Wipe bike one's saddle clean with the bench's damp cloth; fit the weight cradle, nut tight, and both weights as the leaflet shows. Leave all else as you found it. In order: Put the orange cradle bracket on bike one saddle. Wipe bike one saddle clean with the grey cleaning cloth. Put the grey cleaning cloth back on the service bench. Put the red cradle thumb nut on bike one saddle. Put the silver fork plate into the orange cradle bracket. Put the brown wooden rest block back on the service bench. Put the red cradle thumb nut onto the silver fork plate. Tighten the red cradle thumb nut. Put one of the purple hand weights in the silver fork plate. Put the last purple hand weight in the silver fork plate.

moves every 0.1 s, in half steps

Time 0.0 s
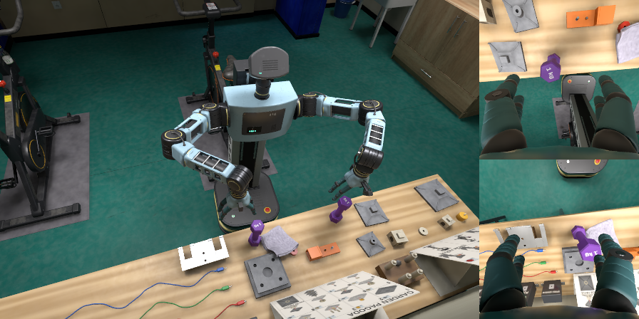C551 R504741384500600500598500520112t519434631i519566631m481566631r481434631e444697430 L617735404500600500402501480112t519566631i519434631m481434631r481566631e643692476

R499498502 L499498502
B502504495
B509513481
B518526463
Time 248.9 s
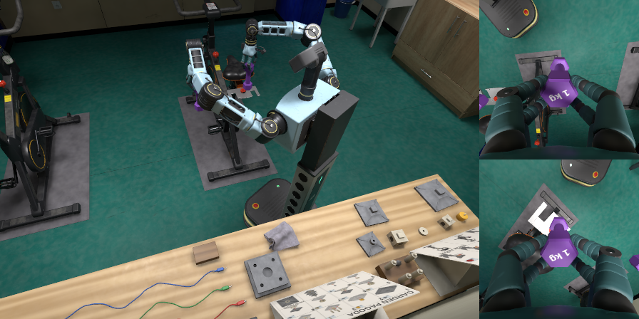C551 R524728611500600499450499414030t519477630i519523631m481523631r481478630e599676601 L454728563500600500401500483030t519523630i519477631m481478631r481523631e476686486

Ri502466483m502467484r502532484 B500504427
Ri502466483m502467484r502532484 B500504432
Ri502466483m502467484r502532484 B500504438
Ri502466483m502467484r502532484 B501504445
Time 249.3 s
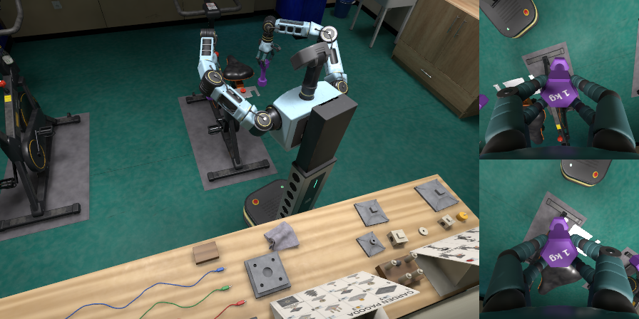C551 R547728620500600500434499425030t519477630i519523631m481523631r481478630e618676596 L469727586500600500400500503030t519523630i519477631m481478631r481523631e475686508

Ri502466483m502467484r502532484 B501503452
Ri502466483m503467483r503532484 B501502458
Ri503466483m503467483r503532484 B500501466
Ri503466483m503467484r503532484 B500501474
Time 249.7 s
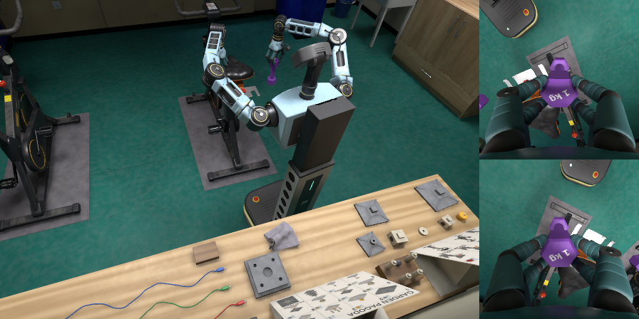C551 R560728624500600499426499433030t519477630i519523631m481523630r481478630e630676592 L479728599500600500401500514030t519523630i519477631m481478631r481523631e477686522

Ri503466483m503467484r503532484 B500501483
Ri503466483m503467483r503532484 B500501491
Ri503466483m503467483r503532484 Li501534482m501533483r501468484
Ri503466483m503467483r503532484
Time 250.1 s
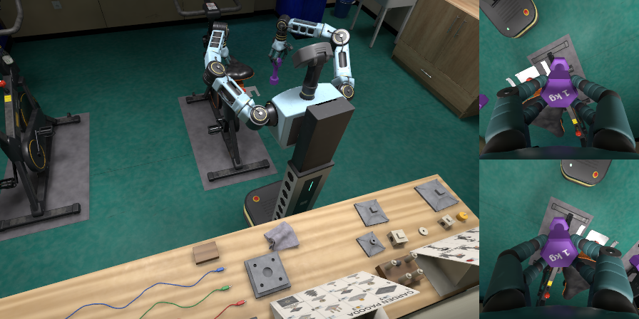C551 R563728624500600500424500434030t519477630i519523631m481523630r481478630e633676590 L481728602500600500401500516030t519523630i519477631m481478631r481523631e478686525

Ri503466483m503467483r503532484
Ri503466483m503467483r503532484
Ri503466483m503467483r503532484 Li501534482m501533484r501468484
Ri503466482m503467483r503532483 Li501534482m501533484r501468484
Ri503466482m503467483r503532483 Li501534482m501533484r501468484
Ri503466482m503467483r503532483 Li501534482m501533484r501468484
Ri503466483m503467483r503532484 Li501534482m501533484r501468484
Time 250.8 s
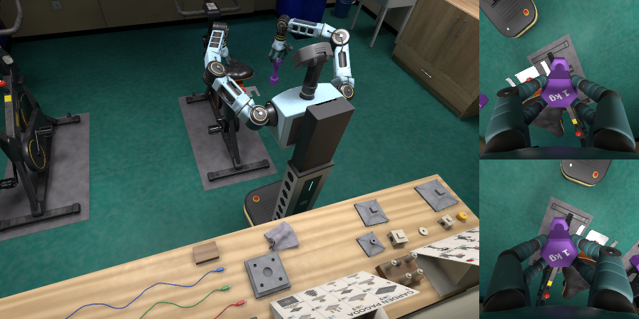C551 R563728625500600500425500434030t519477630i519523631m481523630r481478630e633676590 L481728601500600500401500516030t519523630i519477631m481478631r481523631e478686525

Rt499520493i503466483m503467483r503532484 Li501534482m501533484r501468484
Ri503466483m503467483r503532484 Li501534482m501533484r501468484
Ri503466483m503467483r503532484 Li501534482m501533484r501468484
Ri503466483m503467483r503532484 L504490495i501534482m501533483r501468484
Ri503466483m503467483r503532484 Li501534482m501533483r501468484
Ri503466483m503467483r503532484 Li501534482m501533483r501468484
Ri503466483m503467483r503532484 Lt499480493i501534482m501533484r501468484
Ri503466483m503467483r503532484 Li501534482m501533483r501468484
Ri503466483m503467483r503532484 Li501534482m501533483r501468484
Ri503466482m503467483r503532483 L508504486i501534482m501533483r501467484
Ri503466482m503467483r503532483 L515526471i501534482m501533483r501467484
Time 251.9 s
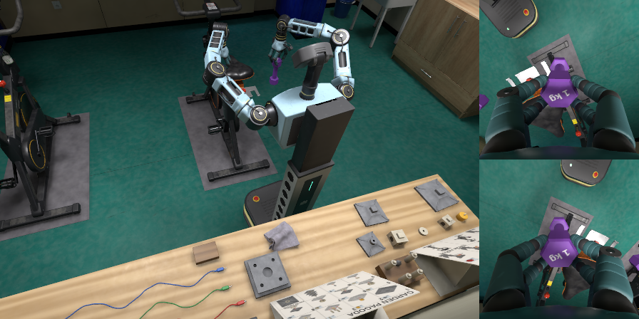C551 R563728625500600500425499434030t519477630i519523631m481523630r481478630e633676590 L481728601500600500401500516030t519523630i519477631m481478630r481523631e478686525

Ri503466482m503467483r503532483 L525554453502500501500i501534482m501533483r501467484
Ri503466483m503467483r503532484 L532578436i501534482m501533483r501467484
Ri503466483m503467483r503532484 L540594429504500501500i501534482m501533484r501467484
Ri503466482m503467483r503532483 L546602424i501534482m501533484r501467484
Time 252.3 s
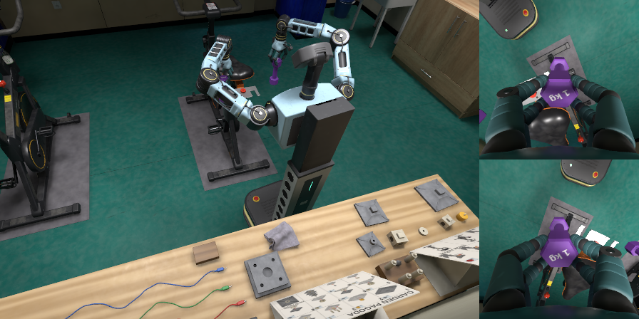C551 R563728624500600500425499434030t519477630i519523631m481523630r481478630e633676590 L486742592499600502401499516030t519523630i519477631m481478630r481523631e470690517

Ri503466482m503467483r503532483 L557604436502498499500i501534482m501533483r501467484
Ri503466482m503467483r503532483 L570604456i501534482m501533483r501467484
Ri503466482m503467483r503532483 L581602481i501534482m501533483r501467484
Ri503466482m503467483r503532483 L591598504i501534482m501533484r501467484e520524552
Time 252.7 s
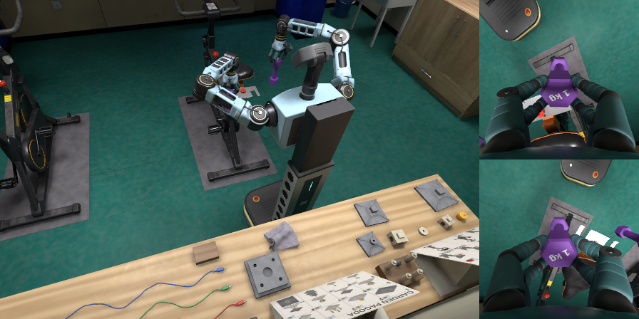C551 R563728624500600500425500434030t519477630i519523631m481523630r481478630e632676590 L497760586499600503401499515030t519523630i519477631m481478630r481523631e467695513

Ri503466482m503467483r503532483 L582584527i501534482m501533484r501467484e532522568
Ri503466482m503467483r503532483 L560562550i501534482m501533484r501467484e540520575
Ri503466482m503467483r503532483 L532536562i501534482m501533483r501467484e540520568
Ri503466482m503467483r503532483 L507516567i501534482m501533483r501467484e538518560
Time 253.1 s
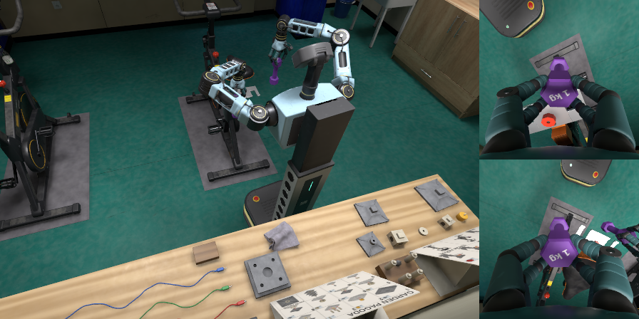C551 R563728625500600500425500434030t519477630i519523631m481523630r481478630e632676590 L506772594500600502401500515030t519523630i519477631m481478630r481523631e472699524

Ri503466482m503467483r503532483 L493504565i501534482m501533484r501467484e535518550
Ri503466482m503467483r503532483 L488496561i501534482m501533484r501467484e535512544
Ri503466482m503467483r503532483 L487492557i501534482m501533484r501467484
Ri503466482m503467483r503532483 L486490554i501534482m501533484r501467484
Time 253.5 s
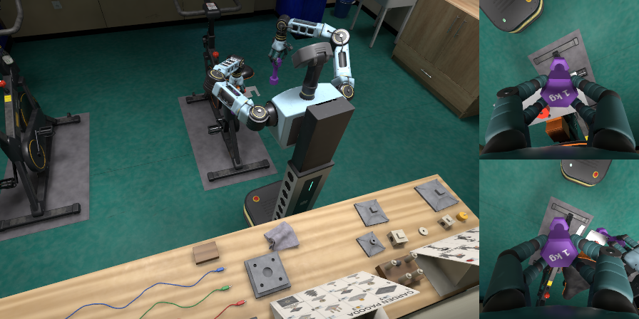C551 R563728625500600500425500434030t519477630i519523631m481523630r481478630e633676590 L503773604500600502401500515030t519523630i519477631m481478630r481523631e477701531

Ri503466482m503467483r503532483 L487492548i501534482m501533484r501467484
Ri503466482m503467483r503532483 L488498538i501534482m501533484r501467484
Ri503466482m503467483r503532483 L492504525i501534482m501533484r501467484
Ri503466482m503467483r503532483 L496508513i501534482m501533484r501467484
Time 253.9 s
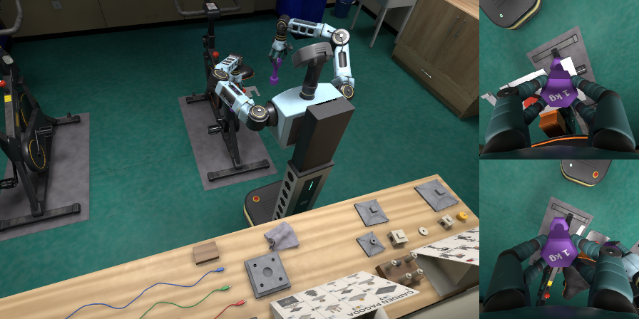C551 R563728625500600500425500434030t519477630i519523631m481523630r481478630e633676590 L502774611500600502401500515030t519523630i519477631m481478630r481523631e481703536

Ri503466482m503467483r503532483 L499506504i501534482m501533484r501467484
Ri503466482m503467483r503532483 Li501534482m501533484r501467484
Ri503466482m503467483r503532483 Li501534482m501533484r501467484
Ri503466482m503467483r503532483 Li501534482m501533484r501467484
Ri503466482m503467483r503532483 Li501534482m501533484r501467484
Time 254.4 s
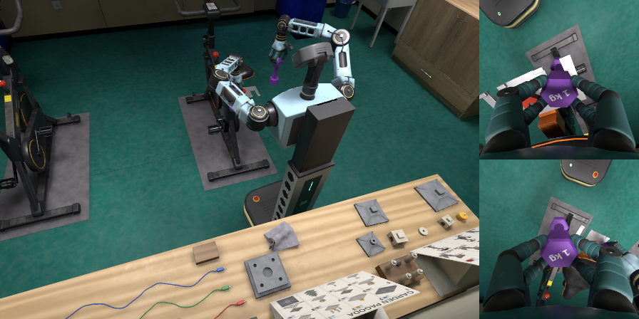C551 R563728624500600500425499434030t519477630i519523631m481523630r481478630e632676590 L502775611500600503401499515030t519523630i519477631m481478630r481523631e481704537

Ri503466482m503467483r503532483 Li501534482m501533484r501467484
Ri503466482m503467483r503532483 L501504498t500484495i501527488m501526489r501475489
Ri503466482m503467483r503532483 Lt500495498i500510497m500509497r500491497
R500494494i503466482m503467483r503532483 L501502498t500501500i500499500m500499500r500501500
R494514479i503466482m503467483r503532483 L501500498t500503500i500497500m500497500r500503500
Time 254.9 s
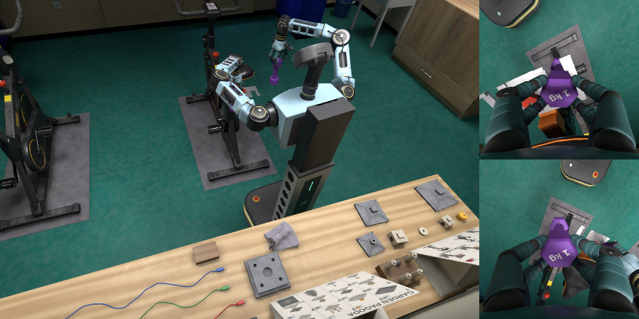C551 R563728624500600500425499434030t519477630i519523631m481523630r481478630e632676590 L502775611500600503401499515034t519525630i519475631m481476631r481524631e482704537

R487538461502500501500i503466482m503467483r503532483 L499496498t500505500i500495500m500495500r500505500
R479568437i503466482m503467483r503532483 L501480496t500509500i500491500m500491500r500509500
R474586421i503466482m503467483r503532483 L500458494i500491500m500491500
R468596411502500501500i503466482m503467483r503532483 L499434489t500504500i500494500m500494500
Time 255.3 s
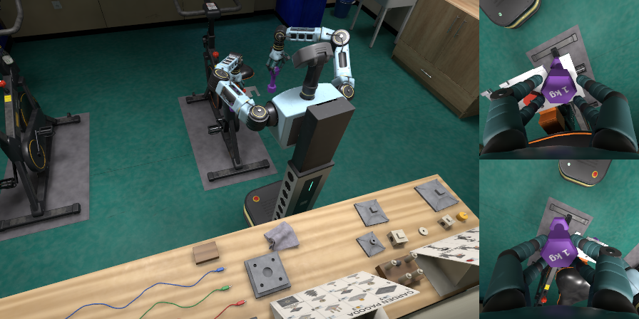C551 R560740615500600501424500434030t519477630i519523631m481523630r481478630e633677591 L501772611500600502401499515050t519533630i519467631m481468631r481532631e482703536

R465600410503500503500i503466482m503467483r503532483 L491418481i500498500m500498500r500502500
R452602417i503466482m503467483r503532483 L473412452t500500501
R440602430i503466482m503467483r503532483 L449412420i500501500
R423602445i503466482m503467483r503532483 L431416396
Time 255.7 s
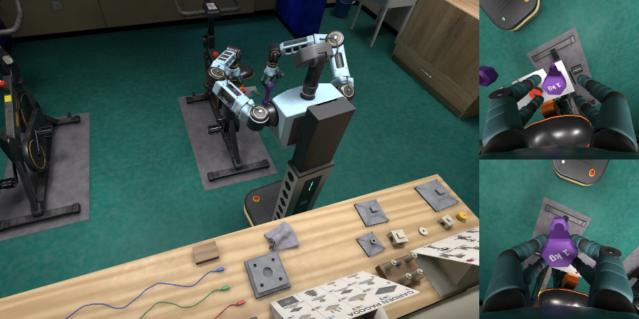C551 R552757603499600502424501435030t519477630i519523631m481523630r481478630e627680592 L497758604500600503401499515051t519534631i519466631m481467631r481533631e477697530

R412596461i503466482m503467483r503532483 L421418382
R416580489i503466482m503467483r503532483 L418420377
R428560518i503466482m503467483r503532483 L421422380
R449534545i503466482m503467483r503532483 L432432394
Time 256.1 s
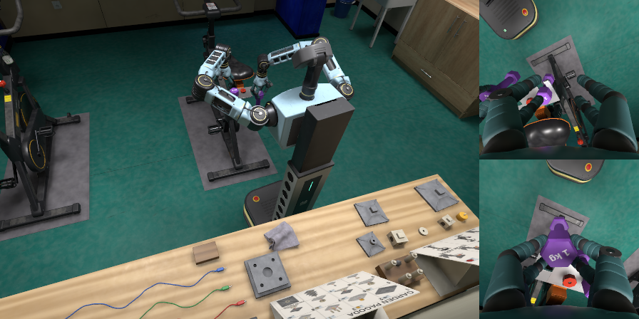C551 R538771602499600502424501435030t519477630i519523631m481523630r481478630e612688593 L483746585500600504401499515051t519534631i519467631m481467631r481533631e466694510

R466514559i503466482m503467483r503532483 L448444415e476494422
R478500565i503466482m503467483r503532483 L469464445
R483494562i503466482m503467483r503532483 L486480471
R486492561502500501500i503466482m503467483r503532483
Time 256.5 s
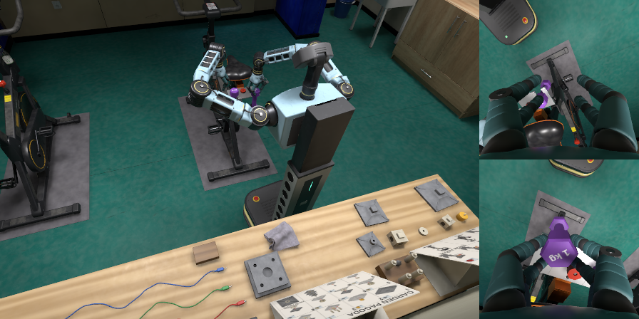C551 R534773612499600501424500434030t519477630i519523631m481523630r481477630e607694593 L478740576500600503401500515051t519534631i519467631m481467631r481533631e463693500

R487494557i503467482m503467483r503532483
R488498547i503467482m503467483r503532483
R492504535i503467482m503467483r503532483
R496508520i503467482m503467483r503533483
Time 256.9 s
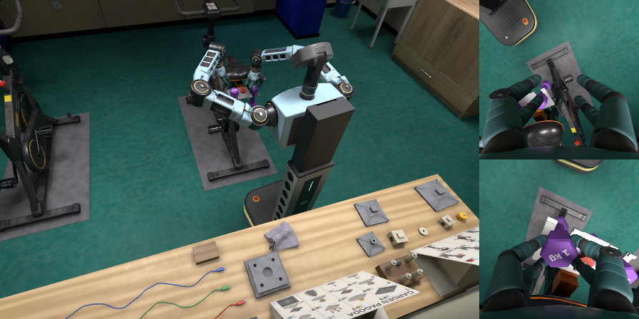C551 R532774619499600502425501434030t519477630i519523630m481523630r481477630e603699592 L478740576500600503401500515051t519534631i519467631m481467631r481533631e463693499

R499508510i503467483m503467483r503533483
R501504502i503467483m503467483r503533483 L503498497
Ri503467483m503467483r503533483
Ri503467482m503467483r503533483
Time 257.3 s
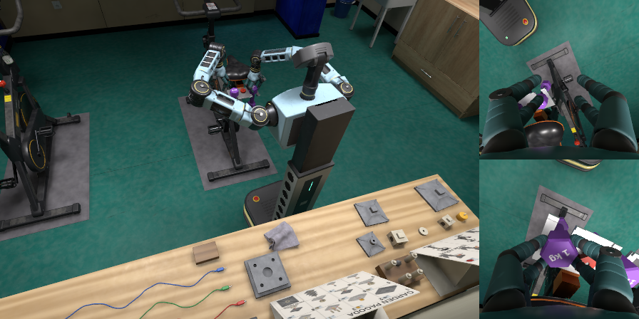C551 R531775620499600502425501434030t519477630i519523630m481522630r481477630e602700592 L478740576500600503401500515051t519534631i519467631m481467631r481533631e463693500

Ri503467482m503467483r503533483
Ri503467483m503467483r503533483
Ri503467483m504467483r504533483
R502504501t499510498i502482494m502482494r502518494
Rt500499500i500500499m500499500r500499500
R502502501t500498500i500502500m500502500r500498500
Rt500496500i500504500m500504500r500496500
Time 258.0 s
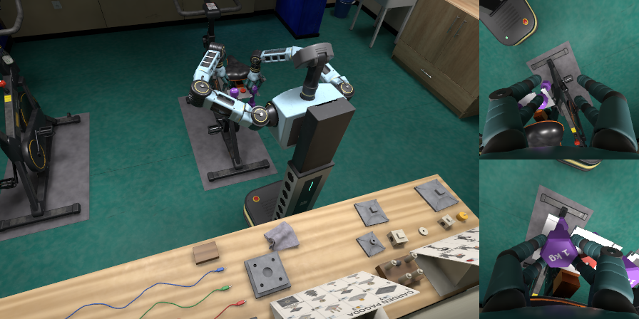C551 R531775620499600503425501434034t519475631i519525630m481524631r481475630e601701592 L478740576500600503401500515051t519534631i519467631m481467631r481533631e463693500

R502490499t500493500i500508500m500508500r500492500
R503470497t500492500i500509500m500509500r500491500
R508446494m500507500r500494500
R513426491t500498500i500503500m500503500
